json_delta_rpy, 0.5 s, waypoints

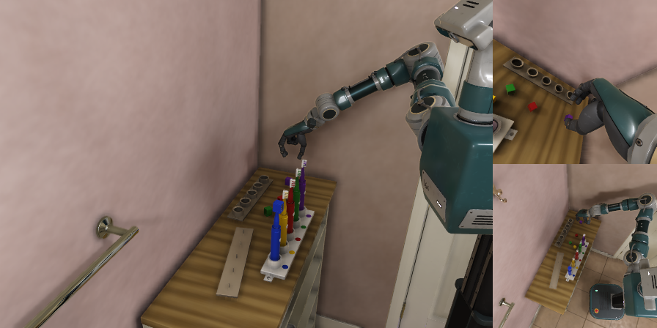R 355 -580 1032, 1 0 -100, 91 -41 1, 38, tips 15 20 124, 23 74 125, 6 74 126, -10 41 66, -21 39 60. Base. Camera 489 792 1703, 2 -89 -46, -100 -3 1

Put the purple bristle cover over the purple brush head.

{"arm": {"position": {"x": -0.4, "y": -80.0, "z": -120.7}, "rotation": {"roll": 0.0, "pitch": 0.3, "yaw": -1.3}, "thumb": {"thumb_x": 0.1, "thumb_y": -0.3, "thumb_z": 0.0}, "index": {"index_x": 0.5, "index_y": 0.0, "index_z": 0.0}, "middle": {"middle_x": 0.0, "middle_y": -0.6, "middle_z": -0.1}, "ring": {"ring_x": -0.1, "ring_y": 0.1, "ring_z": -0.7}, "little": {"little_x": 0.3, "little_y": 0.0, "little_z": -0.8}}, "base": {"forward": 0.0, "left": -0.1, "turn_left": 0.0}}
